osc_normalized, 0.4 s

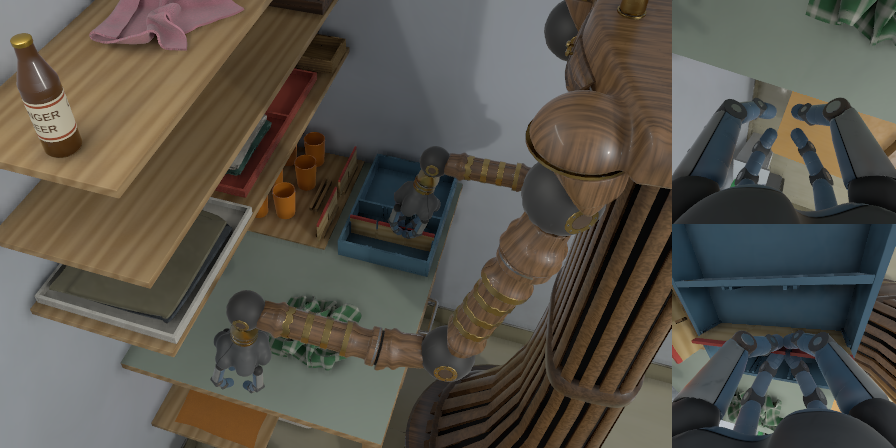R 406 -302 79, 24 2 -97, -62 77 -14, 9, tips 0 -14 178, 13 -2 178, -2 14 178, -15 3 178. L 674 317 152, 18 -1 -98, -54 -84 -9, 37, tips 0 28 179, 28 0 179, 0 -28 179, -29 0 179. Base. Camera 206 1070 1594, 19 -65 -74, -96 -27 -2

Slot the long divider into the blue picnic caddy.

[0.000, 0.000, 0.000, 0.000, 0.000, 0.000, 0.70, 0.000, -0.087, 0.006, 0.096, 0.009, 0.003, 0.010, 0.083, 0.005, -0.087, -0.009, 0.006, 0.000, 0.000, 0.000, 0.000, 0.000, 0.000, 0.62, 0.000, 0.000, 0.000, 0.000, 0.000, 0.000, 0.000, 0.000, 0.000, 0.000, 0.000, 0.000, 0.000, 0.000, 0.000]
